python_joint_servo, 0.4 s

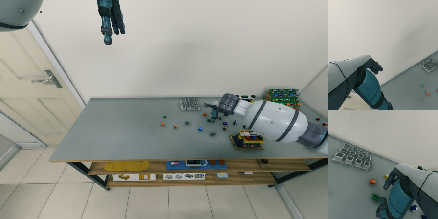R joints 73 59 -68 107 33 -72 75, 722 -342 44, 0 0 -100, 93 -38 0, 15, tips 25 33 133, 26 82 135, 9 54 93. L joints 111 42 -50 113 69 -111 57, 656 159 553, 0 0 -100, -100 0 0, 119, tips 21 14 152, 30 -130 154, 6 -130 154. Torso joints 495. Base. Camera 188 -1 646, 72 -1 -70, -2 -100 0
right.servo_j([1.267, 1.036, -1.191, 1.872, 0.575, -1.254, 1.312])
right.gripper.move(0.015)
right.move_thumb(0.025, 0.033, 0.133)
right.move_index(0.026, 0.082, 0.135)
right.move_middle(0.009, 0.054, 0.093)
left.servo_j([1.934, 0.735, -0.872, 1.973, 1.205, -1.944, 0.999])
left.gripper.move(0.119)
left.move_thumb(0.021, 0.014, 0.152)
left.move_index(0.030, -0.130, 0.154)
left.move_middle(0.006, -0.130, 0.154)
torso.move(0.495)
base.move(0.000, 0.000, 0.000)

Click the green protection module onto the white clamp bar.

right.servo_j([1.255, 1.032, -1.193, 1.865, 0.559, -1.241, 1.318])
